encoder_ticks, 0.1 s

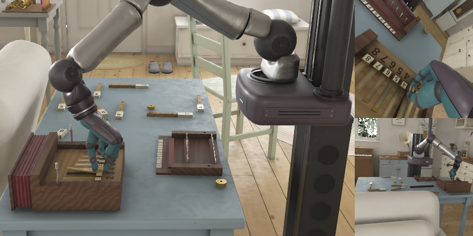R joints -4 66 38 67 -17 76 -147, 519 257 852, 18 14 -97, -98 0 -18, 2, tips 16 35 124, 16 59 125, 7 45 63, -10 43 56, -22 41 51. Torso joints 694. Base. Camera 397 1419 1431, -5 -93 -36, -100 4 2
1998,2800,2486,2806,1859,2917,373,2,16,35,124,16,59,125,7,45,63,-10,43,56,-22,41,51,694,0,0,2048

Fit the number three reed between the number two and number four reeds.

1979,2801,2471,2795,1853,2934,401,0,16,45,121,18,48,121,7,45,63,-10,43,56,-21,41,51,694,0,0,2048
